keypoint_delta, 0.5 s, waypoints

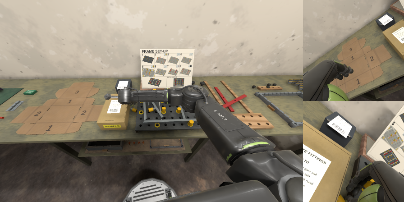R -124 500 466, 2 100 9, 6 -9 99, 6, tips 15 37 124, 23 57 125, 6 58 125, -10 40 66, -21 39 59. L -471 213 120, 0 100 0, 18 0 -98, 96, tips 15 12 123, 21 -106 124, 4 -106 125, -13 -107 122, -28 -104 102. Base. Head -10 45. Camera 1391, 0 71 71, 100 0 0

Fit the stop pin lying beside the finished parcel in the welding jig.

R499501500499501476503497525t500482501i500517500m500516500r500500500l500500500 L500500500500499500500500500 B500500500 E504501
